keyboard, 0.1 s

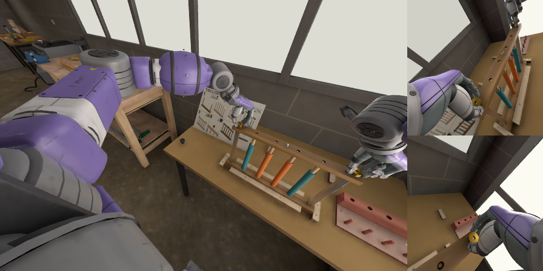R 458 357 217, -1 100 0, 99 1 -13, 21, tips 15 29 124, 24 66 125, 6 65 125, -10 42 56. L 151 357 443, -1 100 0, -95 -1 -30, 20, tips 18 -30 124, 24 -64 124, 6 -65 125, -10 -42 57. Base. Head 37 44. Camera 665, 0 70 72, 100 0 0

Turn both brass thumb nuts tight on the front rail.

R> d1 f1 e7 x15 thumb -1 -2 0 index 1 2 0 middle 0 2 0 L> e7 x14 thumb 1 6 2 index 0 -2 0 middle 0 -4 1
